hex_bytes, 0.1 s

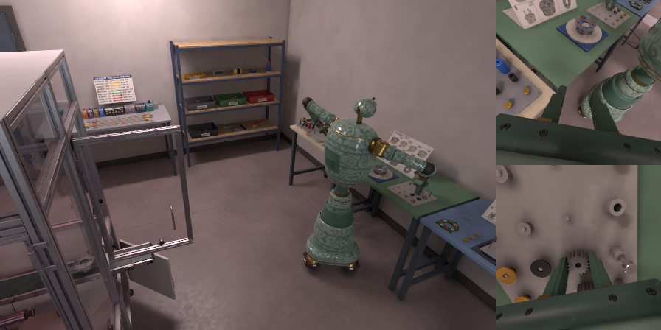R 1340 1323 1927, 0 100 0, 93 1 38, 32. L 765 1119 2535, 62 65 -45, -59 0 -81, 40. Base. Camera 2198, 0 49 87, 100 0 0

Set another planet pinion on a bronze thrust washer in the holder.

7FF7F4772800800800BF4800800800800800800A31800800800
